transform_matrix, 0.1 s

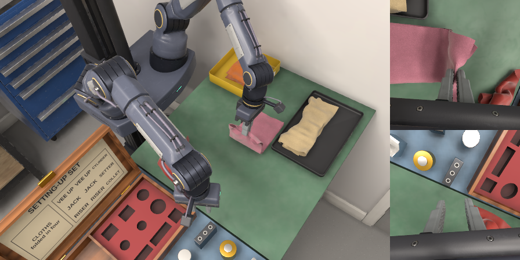R 608 -322 182, 0 0 -100, -86 -50 0, 31. L 541 -2 102, 1 -26 -97, 4 -96 26, 6. Camera 889 -548 1091, -41 38 -83, 78 62 -10
right matrix: 0.502 -0.865 -0.002 0.608 -0.865 -0.502 0.002 -0.322 -0.003 0.001 -1.000 0.182; gripper: 0.031
left matrix: 0.999 0.038 0.012 0.541 0.040 -0.965 -0.260 -0.002 0.001 0.260 -0.965 0.102; gripper: 0.006

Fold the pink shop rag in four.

right matrix: 0.502 -0.865 -0.002 0.609 -0.865 -0.502 0.002 -0.322 -0.003 0.001 -1.000 0.182
left matrix: 0.999 0.038 0.012 0.541 0.040 -0.964 -0.264 -0.001 0.001 0.265 -0.964 0.102; gripper: 0.005
